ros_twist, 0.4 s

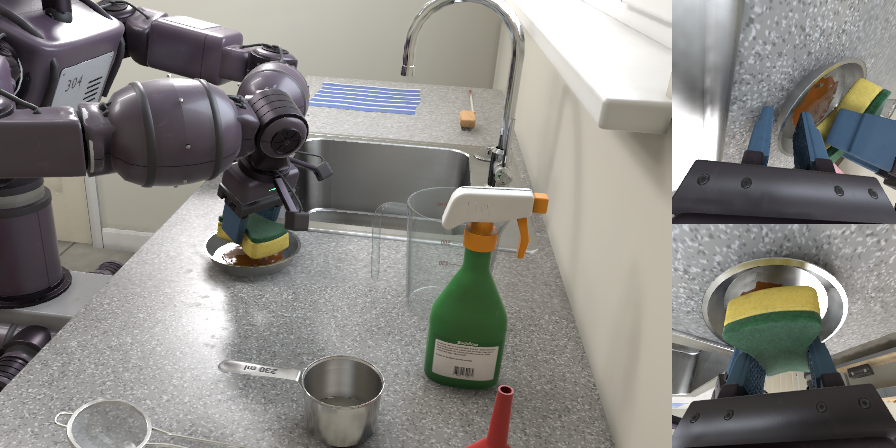R 645 -332 965, -28 21 -94, -59 -81 -1, 44. L 641 -264 935, 9 -57 -82, 15 -80 58, 25. Camera 888 -1165 1362, -13 90 -41, 99 16 4

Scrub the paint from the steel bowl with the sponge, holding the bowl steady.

right_twist: {linear: {x: 0.000, y: 0.000, z: 0.000}, angular: {x: 0.00, y: 0.00, z: 0.00}}
right_gripper: {position: 0.042}
left_twist: {linear: {x: 0.000, y: 0.000, z: 0.000}, angular: {x: 0.00, y: 0.00, z: 0.00}}
left_gripper: {position: 0.017}
